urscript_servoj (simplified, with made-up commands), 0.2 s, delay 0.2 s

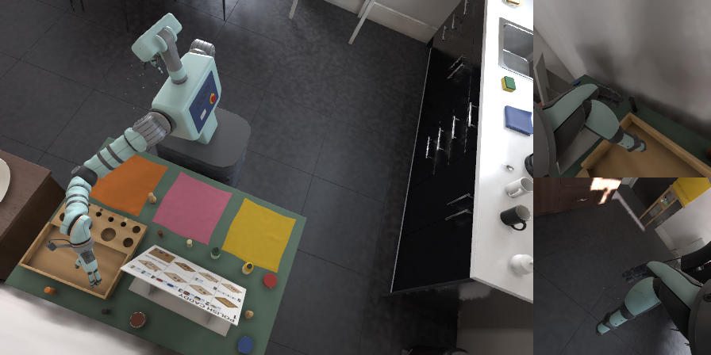R joints 16 -4 13 144 67 -156 57, 378 -252 771, -15 0 -99, 99 0 -15, 81, tips 13 -10 103, 18 89 104, 3 90 105. L joints 57 57 101 95 -34 -96 63, 62 798 960, 16 42 -89, 92 -39 -2, 74, tips 13 4 104, 18 -83 105, 3 -83 105. Torso joints 148. Base. Camera -362 821 2214, -2 -45 -89, -93 -32 19
right: servoj([0.2748, -0.0708, 0.2295, 2.5189, 1.1666, -2.7198, 0.9975])
right: rq_move(0)
right: set_thumb([0.013, -0.010, 0.103])
right: set_index([0.018, 0.089, 0.104])
right: set_middle([0.003, 0.090, 0.105])
left: servoj([0.9873, 0.9933, 1.7644, 1.6511, -0.5880, -1.6696, 1.1080])
left: rq_move(19)
left: set_thumb([0.013, 0.004, 0.104])
left: set_index([0.018, -0.083, 0.105])
left: set_middle([0.003, -0.083, 0.105])
set_torso([0.148])
set_base([0.000, 0.000, 0.0000])

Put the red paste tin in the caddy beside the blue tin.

right: servoj([0.2745, -0.0698, 0.2289, 2.5183, 1.1655, -2.7183, 0.9971])
left: servoj([0.8884, 1.0500, 1.8653, 1.4920, -0.7183, -1.5328, 1.3487])
set_base([0.000, 0.000, 0.0001])
